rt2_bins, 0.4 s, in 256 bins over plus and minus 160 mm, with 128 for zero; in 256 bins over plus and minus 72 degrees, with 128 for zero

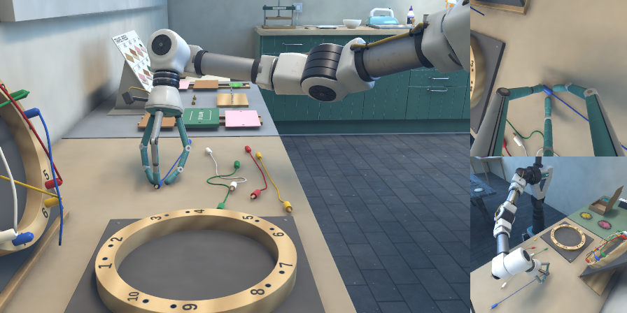R 648 -473 775, 7 42 -90, -13 -89 -43, 22, tips 0 -18 199, 15 8 199, -16 8 199. Base. Camera 506 465 1145, -2 -95 -32, -100 3 0

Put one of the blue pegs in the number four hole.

0 128 129 131 128 128 128 221 128 128 128 128 128 128 128 129 128 128 128 128
